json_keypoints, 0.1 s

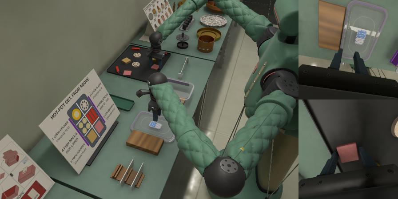R 753 -250 840, 0 0 -100, 98 -22 0, 58. L 603 333 962, 0 -1 -100, -14 -99 1, 31. Base. Camera 408 1195 1863, 19 -72 -67, -97 -26 0
{"right": {"points": [752.2, -249.8, 960.1, 714.6, -241.4, 840.0, 790.7, -258.3, 840.3]}, "left": {"points": [602.9, 333.5, 1081.6, 599.2, 307.5, 961.8, 606.4, 357.9, 961.5]}, "base": [0.0, 0.0, 0.000]}

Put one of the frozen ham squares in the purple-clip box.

{"right": {"points": [752.2, -249.5, 960.1, 721.9, -242.6, 840.0, 783.4, -256.3, 840.2]}, "left": {"points": [603.2, 333.5, 1081.5, 599.4, 307.5, 961.7, 606.6, 357.9, 961.3]}, "base": [0.1, -0.1, 0.000]}
